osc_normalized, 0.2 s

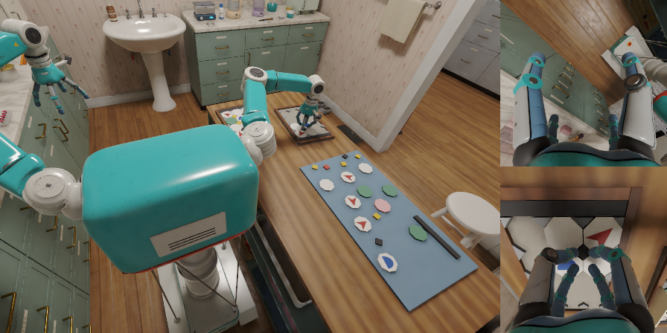R 311 -674 49, -1 0 -100, 77 64 -1, 25, tips 0 -19 123, 19 0 123, 0 19 123, -19 0 123. L 499 282 274, 0 0 -100, 0 -100 0, 126, tips 0 73 123, 73 0 123, 0 -73 123, -73 0 123. Base. Camera -433 13 768, 60 -32 -74, -41 -91 6

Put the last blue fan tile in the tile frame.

[-0.035, 0.006, 0.036, 0.000, 0.000, 0.000, 0.44, 0.000, -0.060, -0.001, 0.053, 0.000, 0.001, 0.000, 0.056, 0.002, -0.059, 0.000, 0.000, 0.000, 0.000, 0.000, 0.000, 0.000, 0.000, -1.00, 0.000, 0.000, 0.000, 0.000, 0.000, 0.000, 0.000, 0.000, 0.000, 0.000, 0.000, 0.000, 0.000, 0.000, 0.000]
